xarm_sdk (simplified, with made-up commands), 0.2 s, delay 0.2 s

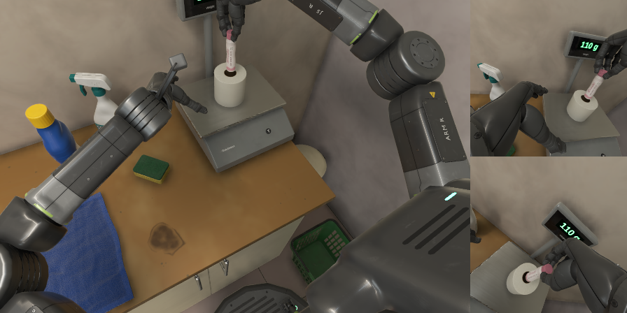R 676 -181 315, 0 0 -100, 100 9 0, 14, tips 15 31 124, 22 59 126, 4 61 125, -12 53 122, -28 55 109. L 596 -22 247, 14 -70 -70, -98 -17 -2, 96, tips 15 16 121, 21 -107 124, 4 -110 123, -13 -111 120, -28 -108 100. Camera 112 154 738, 46 -31 -83, -50 -86 5
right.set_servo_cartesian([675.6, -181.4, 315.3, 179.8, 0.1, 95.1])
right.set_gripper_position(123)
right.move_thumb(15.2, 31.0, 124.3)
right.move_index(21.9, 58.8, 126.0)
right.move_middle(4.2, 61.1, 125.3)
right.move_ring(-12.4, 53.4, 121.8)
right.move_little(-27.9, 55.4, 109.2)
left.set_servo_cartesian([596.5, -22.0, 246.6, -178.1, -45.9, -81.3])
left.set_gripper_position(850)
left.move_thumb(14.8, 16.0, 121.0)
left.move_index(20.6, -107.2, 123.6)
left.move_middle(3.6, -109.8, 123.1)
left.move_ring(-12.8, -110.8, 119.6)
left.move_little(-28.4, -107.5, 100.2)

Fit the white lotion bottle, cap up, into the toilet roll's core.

right.set_servo_cartesian([675.6, -181.2, 285.5, 179.2, 0.3, 95.1])
right.set_gripper_position(0)
right.move_thumb(16.8, 44.8, 120.4)
right.move_index(20.8, 49.2, 122.9)
right.move_middle(4.6, 56.1, 123.3)
right.move_little(-27.8, 55.4, 109.2)
left.set_servo_cartesian([596.5, -22.4, 246.4, -178.1, -45.9, -81.3])
left.move_thumb(14.8, 16.5, 120.7)
left.move_index(20.7, -109.6, 121.1)
left.move_middle(3.6, -109.8, 123.0)
left.move_ring(-12.8, -111.0, 119.5)
left.move_little(-27.9, -107.0, 100.2)
